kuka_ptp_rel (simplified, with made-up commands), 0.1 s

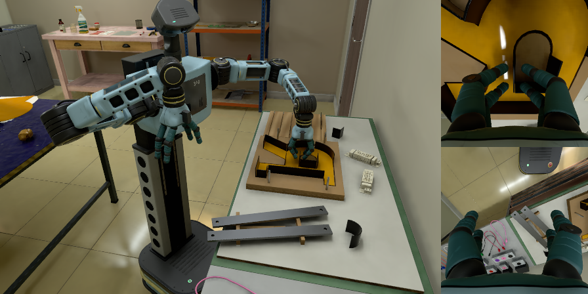R joints 128 73 -95 125 -62 109 146, 337 -270 326, 0 0 -100, 0 100 0, 112, tips 19 -66 131, 19 66 131, -19 66 131, -19 -66 131. L joints 80 61 -90 105 -97 83 69, 463 275 80, 0 0 -100, 91 42 0, 19, tips 19 18 131, 19 -17 131, -19 -18 131, -19 18 131. Torso joints 702. Base. Camera 957 -815 794, -56 66 -50, 77 63 -3

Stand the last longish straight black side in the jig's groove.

L: PTP_REL {A1 1.07, A2 2.11, A3 0.99, A4 1.22, A5 1.15, A6 1.62, A7 -1.00}
L: GRIP(21.1)
